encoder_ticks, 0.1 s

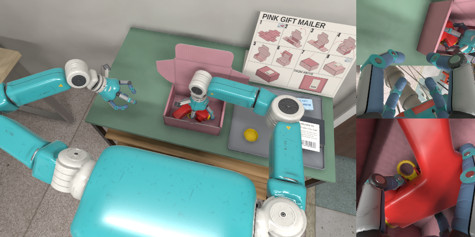R joints 86 22 -77 86 -95 84 -86, 443 -2 844, 0 0 -100, 97 -24 0, 56, tips 0 -25 123, 80 0 119, 0 45 123, -74 0 121. L joints 48 95 -35 134 -67 56 25, 362 251 985, 20 -54 -82, 86 -30 41, 47, tips 0 30 123, 30 0 124, 0 -30 123, -31 0 124. Torso joints 382. Base. Camera -26 -52 1723, 42 12 -90, 24 -97 -2
3030,2302,1167,3022,972,3006,1070,56,0,-25,123,80,0,119,0,45,123,-74,0,121,2589,3133,1652,3567,1284,2689,2334,47,0,30,123,30,0,124,0,-30,123,-31,0,124,382,0,0,2048

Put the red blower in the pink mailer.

3030,2302,1167,3022,972,3006,1070,55,0,-24,123,66,0,124,0,45,123,-62,0,124,2589,3133,1652,3567,1284,2689,2334,47,0,30,124,30,0,124,0,-30,123,-31,0,124,382,0,0,2048
